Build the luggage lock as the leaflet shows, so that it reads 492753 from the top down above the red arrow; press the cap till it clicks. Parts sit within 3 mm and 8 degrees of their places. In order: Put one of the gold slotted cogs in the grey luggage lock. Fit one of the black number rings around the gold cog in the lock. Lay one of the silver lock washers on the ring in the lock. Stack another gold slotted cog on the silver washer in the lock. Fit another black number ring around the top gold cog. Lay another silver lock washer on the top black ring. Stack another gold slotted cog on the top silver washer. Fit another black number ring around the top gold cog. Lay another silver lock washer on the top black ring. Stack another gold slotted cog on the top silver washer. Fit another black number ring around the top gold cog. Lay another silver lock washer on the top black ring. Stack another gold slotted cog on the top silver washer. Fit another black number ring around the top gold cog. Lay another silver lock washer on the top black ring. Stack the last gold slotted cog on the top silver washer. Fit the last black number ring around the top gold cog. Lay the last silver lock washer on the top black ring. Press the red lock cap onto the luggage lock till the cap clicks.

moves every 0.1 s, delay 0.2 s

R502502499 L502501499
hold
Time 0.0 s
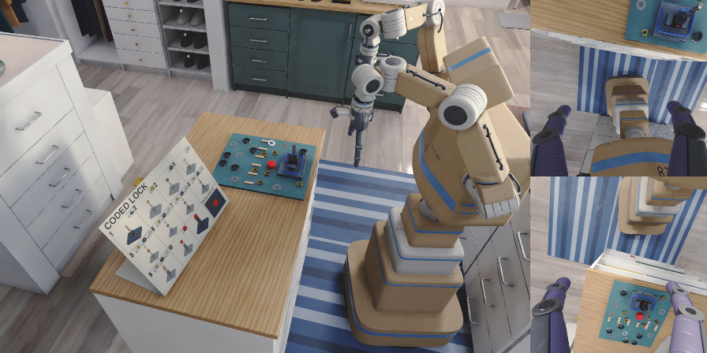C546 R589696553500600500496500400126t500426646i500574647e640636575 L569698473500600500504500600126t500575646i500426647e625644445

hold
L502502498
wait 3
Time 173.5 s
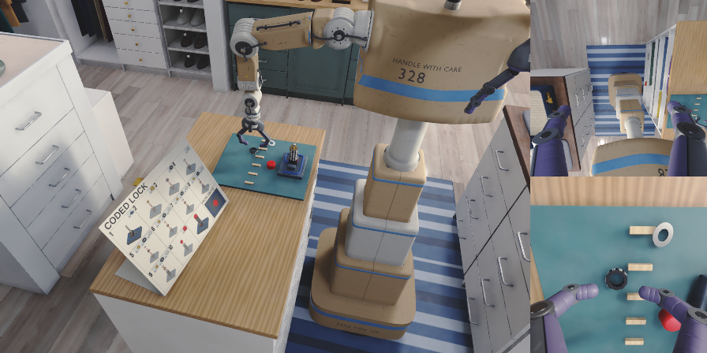C546 R488762550500600500596499472048t500467630i500532631e487639534 L623617404500600499403500523126t500575646i500426647e664563455

R502500501
hold
R501502501t500504500i500495500
R501509501
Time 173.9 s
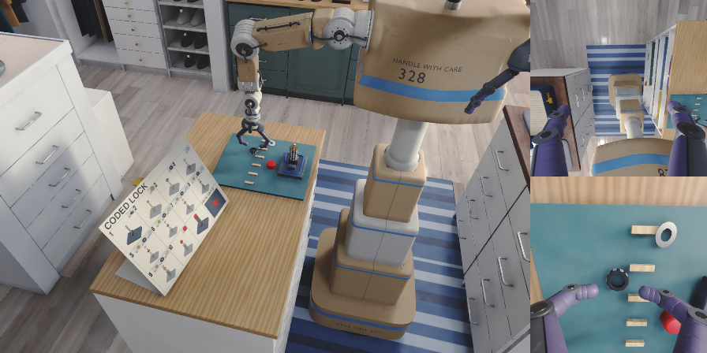C546 R488762550500600500596500472048t500467630i500532631e487639534 L623617404500600499403500523126t500575646i500426647e664563455

R501516501i500495500
R501517501t500506500i500495500
R501513501t500506500i500495500
R501508501i500495500
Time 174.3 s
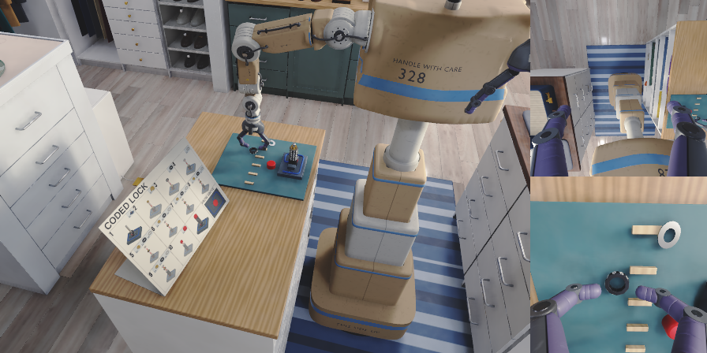C546 R488766550500600499596500472040t500471630i500528631e488643534 L623617404500600499403500523126t500575646i500426647e664563455

Ri500495500
Rt500498499i500499499
R501502501i500499499
Rt500500499i500498499
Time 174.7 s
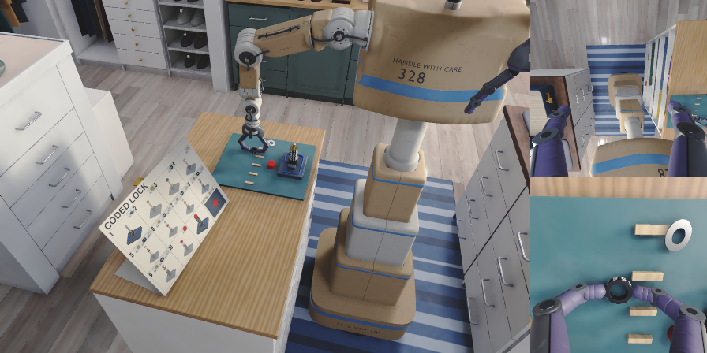C546 R488769550500600500596500472030t500476630i500523631e489646534 L623617404500600499403500523126t500575646i500426647e664563455

hold
hold
R501497500
R502492500
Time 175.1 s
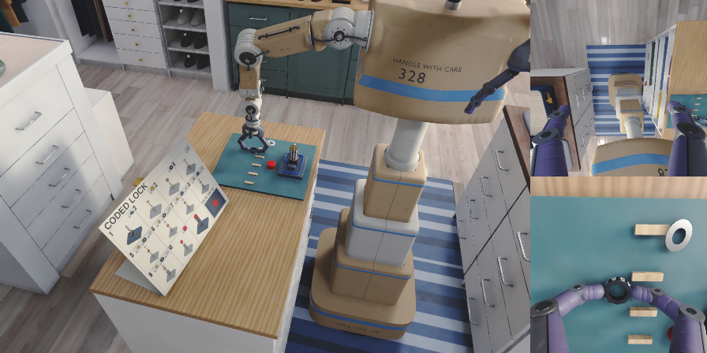C546 R488769550500600500596500472031t500475629i500522630e489647534 L623617404500600499403500523126t500575646i500426647e664563455

R506484497500501500500
R513476493500504500500
R522468488500510500500
R530463483500516500500
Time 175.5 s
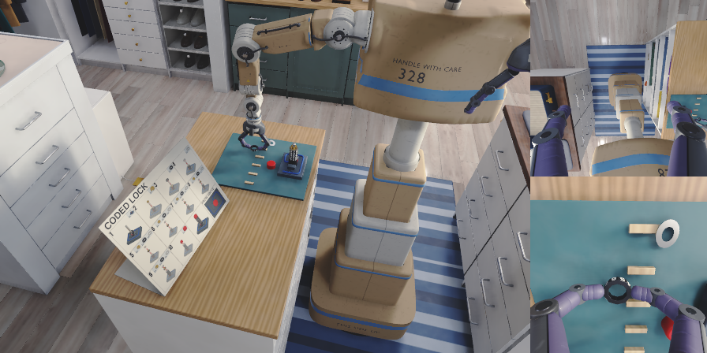C546 R489764549500600500596500471031t500475630i500522630e488643534 L623617404500600499403500523126t500575646i500426647e664563455

R536461478500524500500
R540463475500529499500
R543465474499528499500i500498500
R542471475499523500500
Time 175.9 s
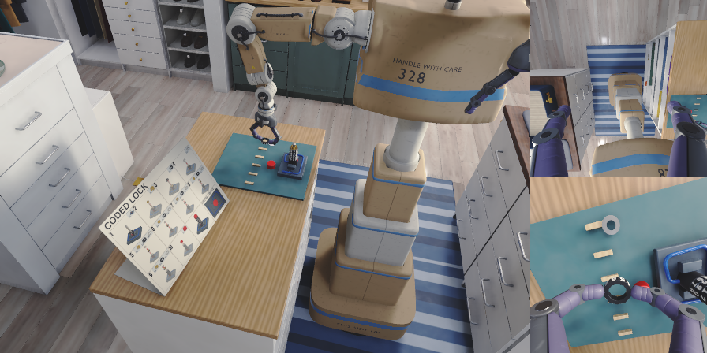C546 R503748541499600501583501445031t500475630i500522630e485627534 L623617404500600499403500523126t500575646i500426647e664563455

R540479476499516500500
R537488478500508499500t500502500
R531496482500504499500
R522501487
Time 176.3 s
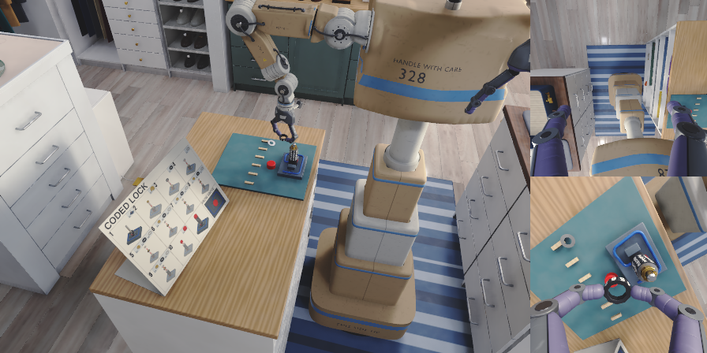C546 R520736530499600500564501423031t500475630i500522631e485621534 L623617404500600499403500523126t500575646i500426647e664563455

R513503493
R506503499
R503502501
hold
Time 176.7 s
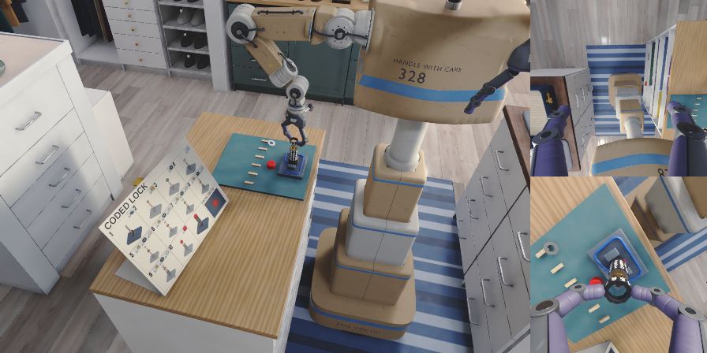C546 R527736524500600500562500421030t500475630i500522631e485627533 L623617404500600499403500523126t500575646i500426647e664563455

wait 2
R501503501i500497499
R500505501
R501509501t500502499i500496498
R502512501
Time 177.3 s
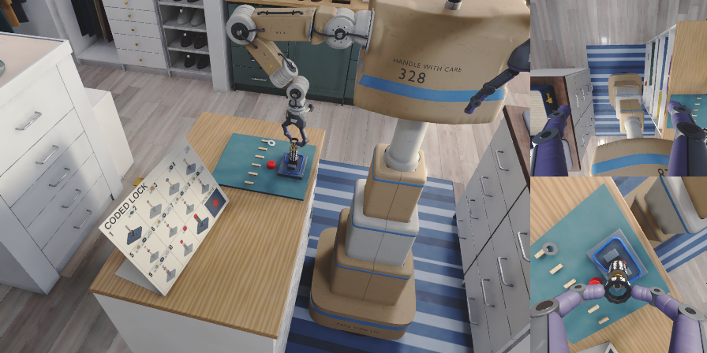C546 R528736524500600500562500422030t500475630i500522631e485627533 L623617404500600499403500523126t500575646i500426647e664563455

R501511502
R501507502t500502500i500497499
R502506501
R502506501
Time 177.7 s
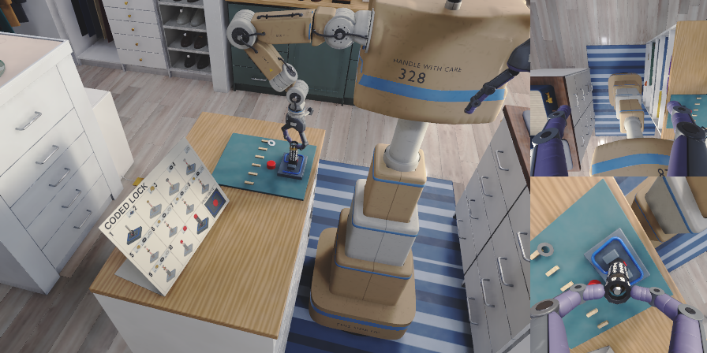C546 R527740525500600500562500422029t500475630i500521630e485631533 L623617404500600499403500523126t500575646i500426647e664563455

R501505501
R501505501
hold
hold
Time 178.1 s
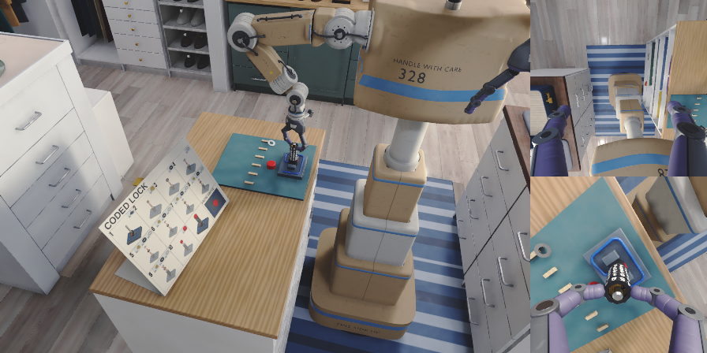C546 R528742525500600500562500422030t500475630i500521630e485633533 L623617404500600499403500523126t500575646i500426647e664563455

hold
R501500501t500501500i500498500
Rt500500499i500499500
R501499501t500498500i500502500
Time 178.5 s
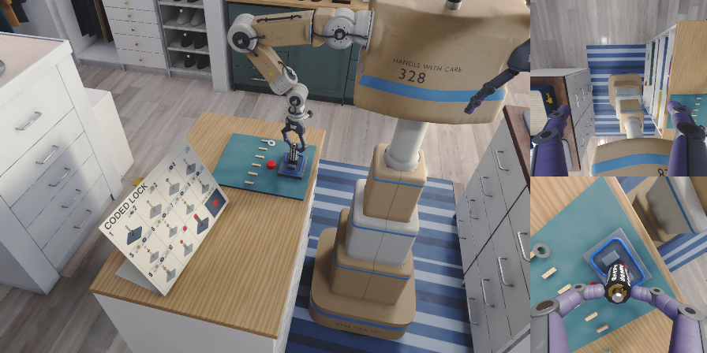C546 R528743525500600500562500422030t500475630i500521630e485634533 L623617404500600499403500523126t500575646i500426647e664563455

R501498501t500495500i500504499
R502496501500499500500i500504500
R502493501500498500500t500498500i500504500
R500488502500494501500
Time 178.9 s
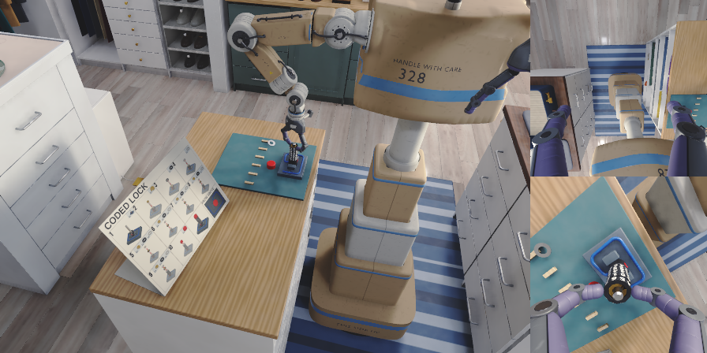C546 R527742525500600500562500422034t500473630i500523630e485633533 L623617404500600499403500523126t500575646i500426647e664563455

R499485505501487502500t500501500i500502500
R496489512503478503500
R493495519504470504500
R489499525505464504500
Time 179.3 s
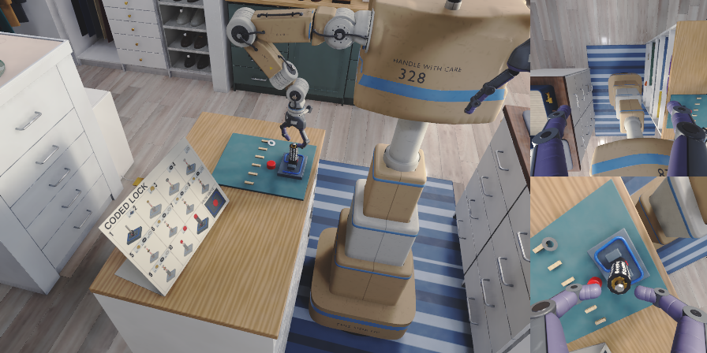C546 R527737525499600501570501428040t500471630i500527630e485628533 L623617404500600499403500523126t500575646i500426647e664563455

R486501530506461503500
R485503532507461503500
R484506532508461503500
R485515532509461502500
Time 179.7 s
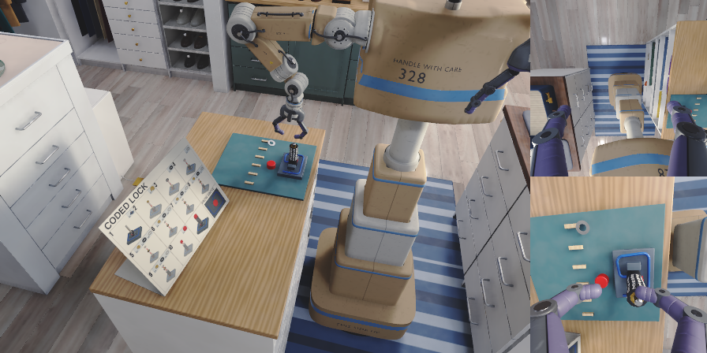C546 R522736535492600506595509471040t500471630i500528630e485626534 L623617404500600499403500523126t500575646i500426647e664563455

R485524532510461501500
R485533532510462501500
R486540531510464500500e506534499
R489540525509470500500
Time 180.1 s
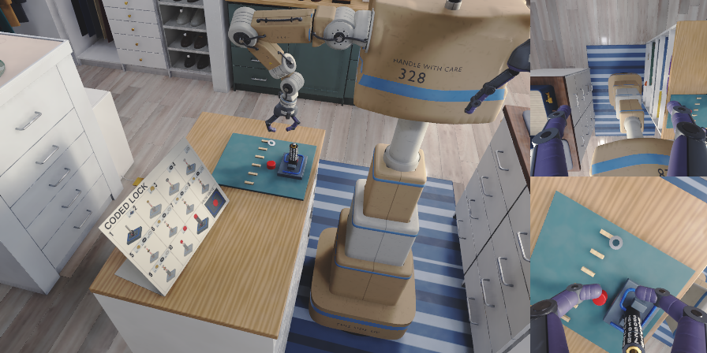C546 R514742549484598512595511529040t500471630i500528630e486632536 L623617404500600499403500523126t500575646i500426647e664563455

R492534517507478500500
R496524511505487500500
R499516505
R501507501501499501500
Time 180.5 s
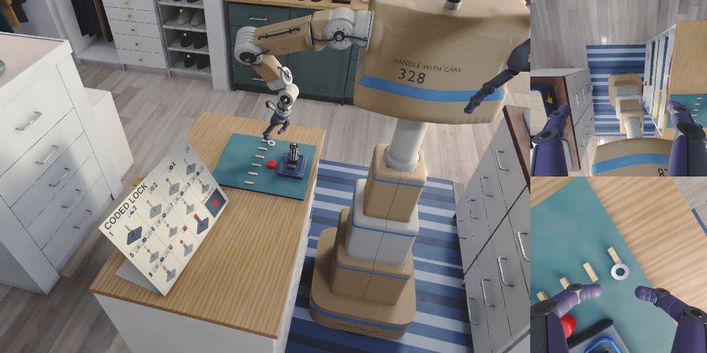C546 R509757560479596516573505568040t500471630i500528630e489647535 L623617404500600499403500523126t500575646i500426647e664563455

hold
hold
R501501501500500500500
R500502501t500501500
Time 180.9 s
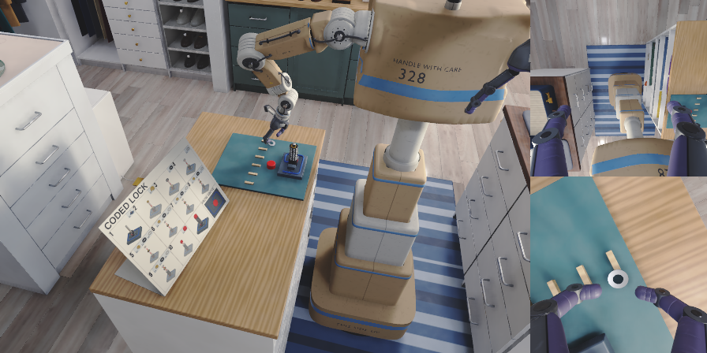C546 R508761561477596517569504572040t500471630i500528630e490650535 L623617404500600499403500523126t500575646i500426647e664563455

R499508502t500503499i500497499
R499514503t500503500i500497500
R498515503500500501500t500502499i500497499
R498513503t500499500i500500501
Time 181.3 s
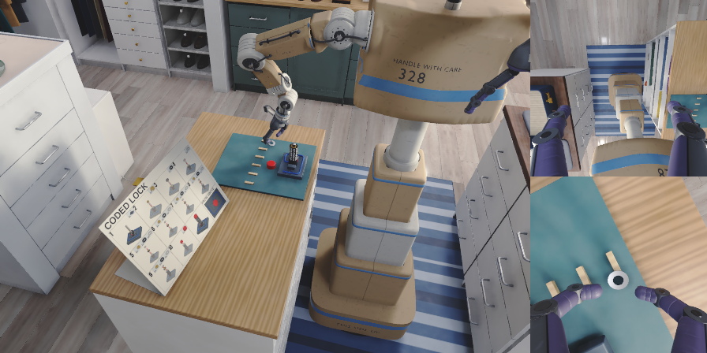C546 R508763561477596517569503572038t500473630i500527630e491651535 L623617404500600499403500523126t500575646i500426647e664563455

R499509502t500501499i500497499
R500506502t500499500i500500501
Rt500501500
Rt500500501
